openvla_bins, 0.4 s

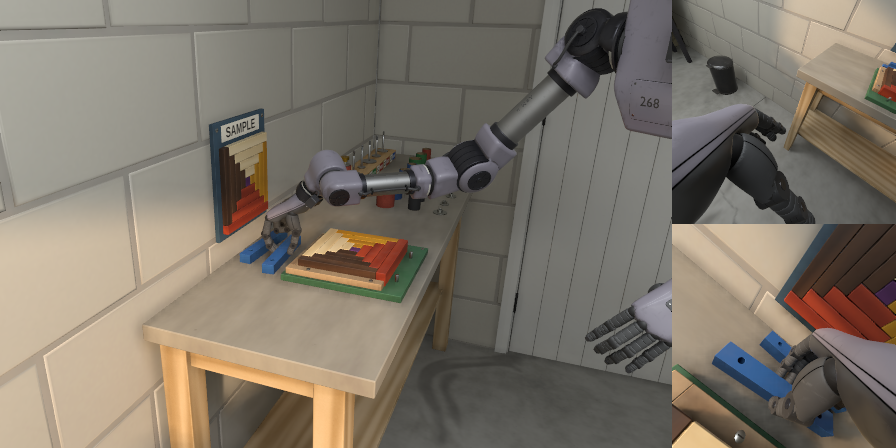R -126 57 1302, -2 93 36, -96 -12 24, 23, tips 15 28 124, 22 66 125, 5 66 125, -11 40 62, -27 38 56. L 457 160 888, -14 47 87, 83 -43 36, 96, tips 15 12 123, 26 -105 124, 5 -106 125, -16 -106 122, -40 -102 103. Base. Camera 1387, 2 -93 -36

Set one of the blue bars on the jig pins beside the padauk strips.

130 115 122 128 128 128 23 128 128 128 127 127 129 128 128 128 128 128 125 128 128 126 128 128 128 128 128 128 255 128 128 128 128 128 128 128 128 128 128 128 128 128 128 128 128 128 128
